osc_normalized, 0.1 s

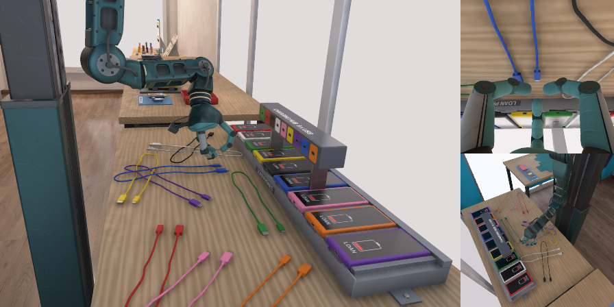R 322 -7 40, 35 -4 -94, 56 81 18, 23, tips 0 -20 136, 17 10 136, -17 10 136. Base. Camera 61 -925 412, 29 89 -36, 95 -30 4

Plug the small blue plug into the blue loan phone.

[-0.001, 0.000, -0.048, 0.000, 0.000, 0.000, 0.69, 0.000, 0.000, 0.000, 0.000, 0.000, 0.000, 0.000, 0.000, 0.000, 0.000, 0.000, 0.000]
